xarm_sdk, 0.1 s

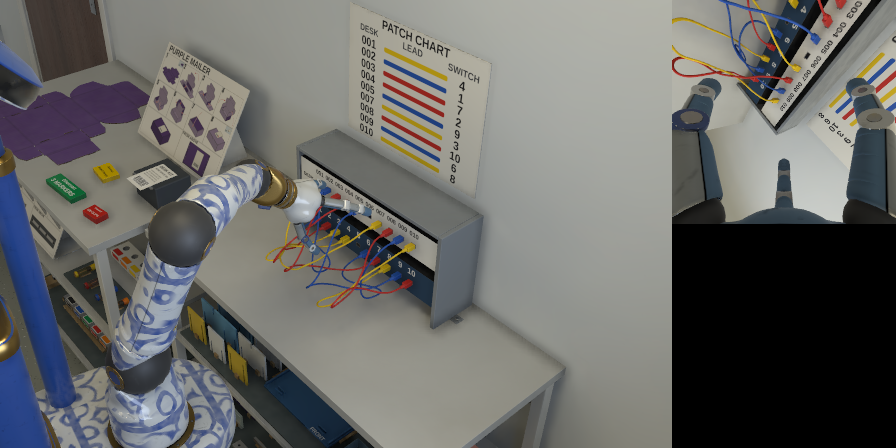R 541 132 308, 76 7 -65, 64 13 76, 142, tips 0 -82 146, 71 40 147, -70 41 146. Base. Camera -183 -1025 1291, 43 68 -59, 85 -53 0
arm.set_servo_cartesian([540.6, 131.6, 307.8, 130.7, 3.1, 97.8])
arm.set_gripper_position(850)
arm.move_thumb(0.0, -82.2, 146.3)
arm.move_index(71.0, 40.5, 146.8)
arm.move_middle(-70.4, 40.8, 146.4)
base.move(0.0, 0.0, 0.0)

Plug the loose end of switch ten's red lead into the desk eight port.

finish()
